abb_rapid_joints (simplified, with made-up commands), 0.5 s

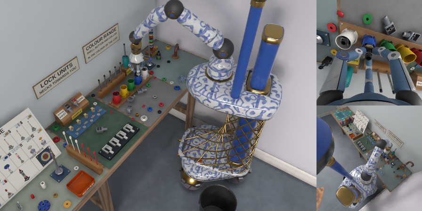R joints -12 47 -12 95 14 39 -69, 559 26 108, 1 0 -100, 49 87 0, 19, tips 0 -17 147, 14 9 147, -16 8 147. Torso joints 585. Base. Camera -87 1408 1376, 24 -65 -72, -94 -34 0
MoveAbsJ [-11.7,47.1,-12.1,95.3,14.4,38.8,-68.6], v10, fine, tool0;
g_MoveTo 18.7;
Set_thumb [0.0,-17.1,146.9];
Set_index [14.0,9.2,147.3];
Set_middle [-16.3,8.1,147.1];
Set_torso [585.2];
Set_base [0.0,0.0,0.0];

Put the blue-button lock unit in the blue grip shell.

MoveAbsJ [-11.5,48.2,-11.8,95.1,14.6,37.8,-68.7], v20, fine, tool0;
g_MoveTo 3.7;
Set_thumb [0.0,-7.5,142.8];
Set_index [3.2,1.6,140.8];
Set_middle [-2.8,1.6,140.6];
